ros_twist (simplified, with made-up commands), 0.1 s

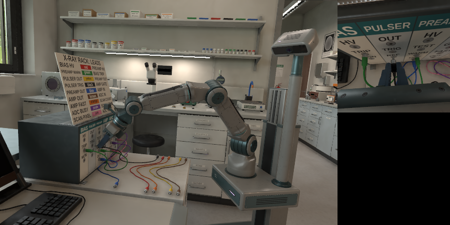R 778 72 138, 57 -21 -79, -35 -94 0, 11. Base. Camera 711 1079 439, -21 -97 -15, -98 21 6

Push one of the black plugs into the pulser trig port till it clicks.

twist: {linear: {x: 0.034, y: -0.008, z: 0.001}, angular: {x: 0.00, y: 0.00, z: 0.00}}
gripper: {position: 0.000}
cmd_vel: {linear: {x: 0.000, y: 0.000}, angular: {z: 0.00}}
